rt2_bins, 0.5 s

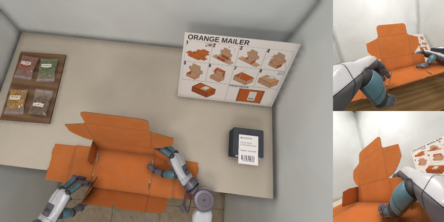R 895 -111 910, 20 90 -40, 85 5 53, 61, tips 31 20 153, 29 102 154, 6 101 154. L 727 124 929, 33 -46 -83, -93 -1 -37, 56, tips 22 -20 153, 30 -97 154, 6 -96 154. Base. Camera 782 -181 1895, 31 4 -95, 12 -99 0

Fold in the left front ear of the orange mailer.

0 128 128 128 128 128 128 107 128 128 128 128 128 128 128 128 128 133 162 123 135 103 141 136 128 128 128 128 128 128 128 128 128 128 128 128
